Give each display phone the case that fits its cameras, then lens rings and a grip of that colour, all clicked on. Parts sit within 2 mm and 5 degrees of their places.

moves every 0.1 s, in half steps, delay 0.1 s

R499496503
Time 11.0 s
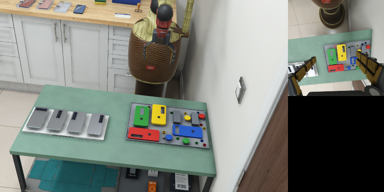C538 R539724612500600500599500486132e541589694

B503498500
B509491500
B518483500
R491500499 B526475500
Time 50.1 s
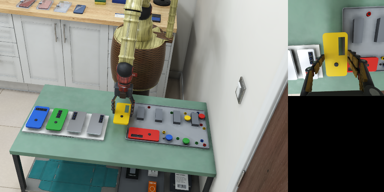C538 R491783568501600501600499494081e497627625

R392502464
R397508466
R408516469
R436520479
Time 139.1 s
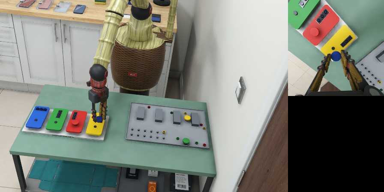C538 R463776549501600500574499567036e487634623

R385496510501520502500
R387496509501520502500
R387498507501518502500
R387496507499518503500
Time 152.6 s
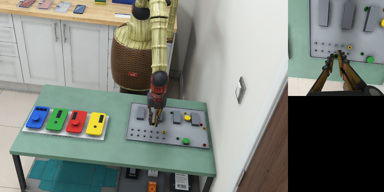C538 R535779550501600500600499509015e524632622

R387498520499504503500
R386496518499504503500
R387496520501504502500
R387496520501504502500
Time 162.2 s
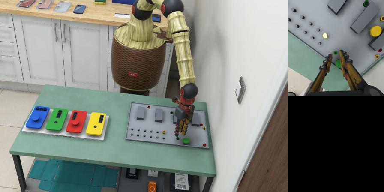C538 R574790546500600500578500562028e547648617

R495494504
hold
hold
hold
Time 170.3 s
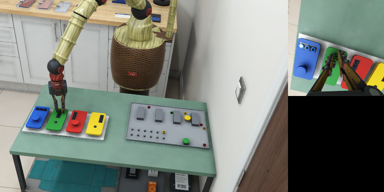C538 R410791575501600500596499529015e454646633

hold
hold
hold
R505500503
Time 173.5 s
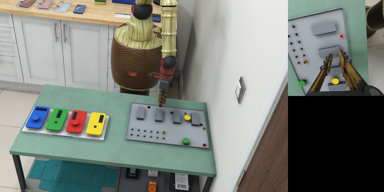C538 R554783597499600500519501598025e538620641

R564528509501486497500
R532528507499492496500
R509516501
hold
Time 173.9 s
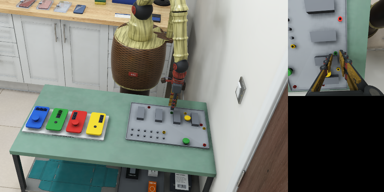C538 R568790598499600500508500600025e547626640

hold
hold
hold
R499498503
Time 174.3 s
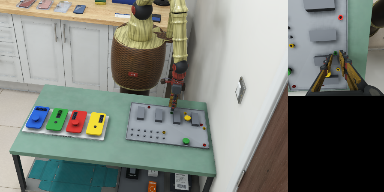C538 R569790598500600500508500600025e547626640

R497498503
R495498504
hold
hold
hold
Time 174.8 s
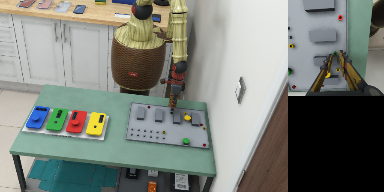C538 R568791599500600500508500600025e547627640

R498518501
R496536501
R497540503
R498528501500500500500
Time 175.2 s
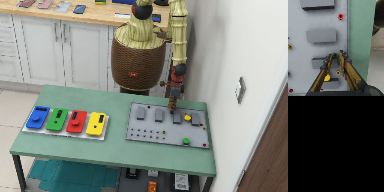C538 R568796599500600500508500600025e548630638

R499514504
hold
R499498503500500500490
R499500503500500500475
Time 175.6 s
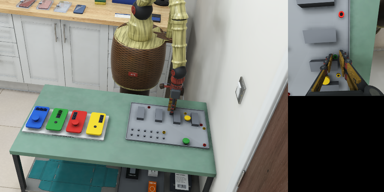C538 R568799599500600500508500600025e549633636

hold
hold
hold
hold
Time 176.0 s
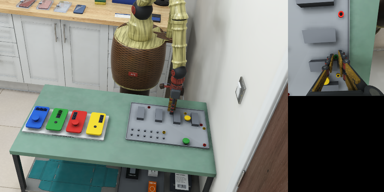C538 R568799599500600500508500600016e549633636

hold
R498498501
hold
hold
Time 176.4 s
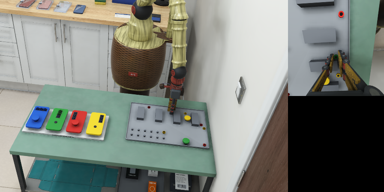C538 R568799599500600500508500600016e549633636

R498482501
R496460501
R480432498500506500500
R457420497500512500500
R428432485500522500500
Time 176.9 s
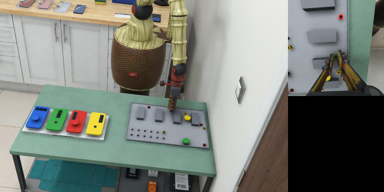C538 R567792598500600500509500600016e546627639

R401458479500530500500
R387484475500534500500
R385494476501536502500
R385498476501536502500
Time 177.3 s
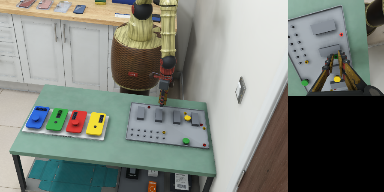C538 R549782594501600500528500596016e533620641

R385498476501536502500
R384498479499536503500
R384498479499536503500
R384498479501536502500
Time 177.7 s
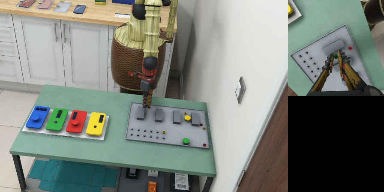C538 R525782589501600500551499586016e519620638

R383498477501536502500
R383498477499536503500
R383498477499536503500
R383498477501536502500
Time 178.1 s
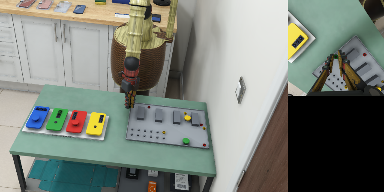C538 R502782584501600500571499570016e505621636

R383498477501536502500
R383498477499536503500
R383498477499536503500
R383498477501536502500
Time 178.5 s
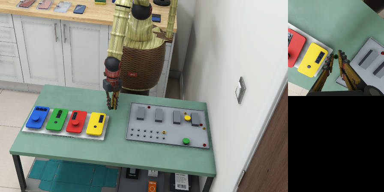C538 R478783579501600500587499549016e492624634

R383498477501534502500
R385498476501534502500
R385498476499536503500
R386498478499536503500
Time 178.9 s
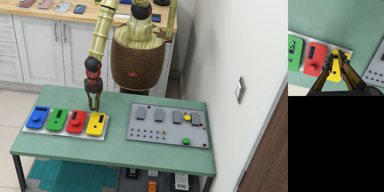C538 R454782574501600500596499526016e479629633

R388498477499536503500
R388498477501536502500
R390502477501534502500
R396506479499532503500
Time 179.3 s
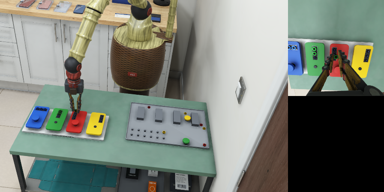C538 R430783569501600500600499500016e466637631

R410512481499528503500
R439516488499520503500
R467516494499512503500
R491508499
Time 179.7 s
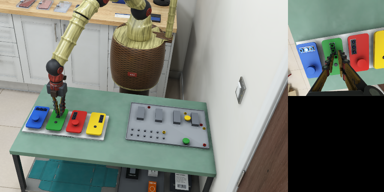C538 R411786565501600501598499481016e456647629

R500500500
hold
hold
hold
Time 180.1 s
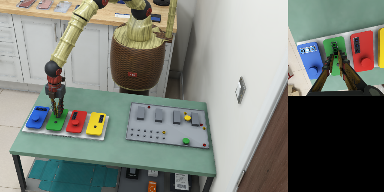C538 R409788564500600500598500479016e456648629

hold
R504494501
hold
hold
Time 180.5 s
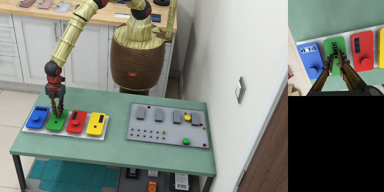C538 R409787564500600500598500479016e456648629

hold
hold
R503504503
R503510503
R503514503
